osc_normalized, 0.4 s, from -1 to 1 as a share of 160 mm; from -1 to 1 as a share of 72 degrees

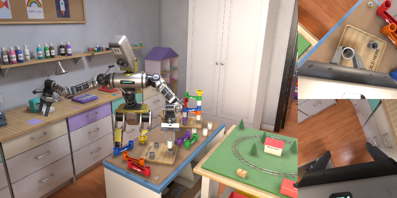R 438 -547 191, 28 -24 -93, -64 -77 0, 110. L 624 358 91, 45 1 -89, 3 -100 0, 31. Base. Camera 1870 395 780, -94 -12 -31, -12 99 -2

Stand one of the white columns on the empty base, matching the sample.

[0.000, 0.000, 0.000, 0.000, 0.000, 0.000, -1.00, 0.015, 0.029, -0.115, 0.000, 0.000, 0.000, 0.61, 0.000, 0.000, 0.000]
